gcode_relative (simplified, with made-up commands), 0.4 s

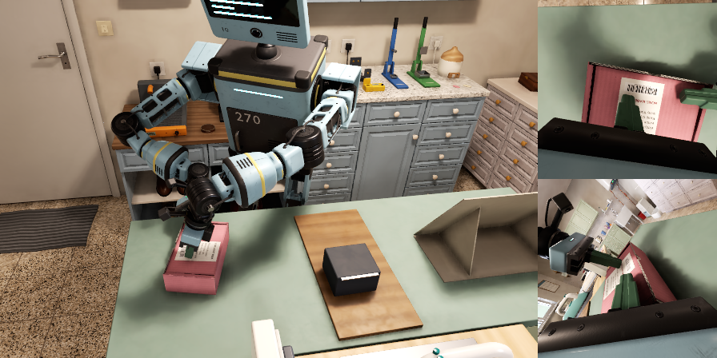R 539 -53 78, 92 35 -20, 15 -76 -63, 0. L 628 0 80, 5 -26 -96, -97 -23 1, 0. Base. Camera 1277 464 870, -77 -28 -57, -36 93 2

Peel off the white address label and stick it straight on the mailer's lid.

T1 G91 G1 X0.0 Y0.0 Z0.0 A0.0 B0.0 C0.0 S0.5
T2 G91 G1 X-34.1 Y44.5 Z0.7
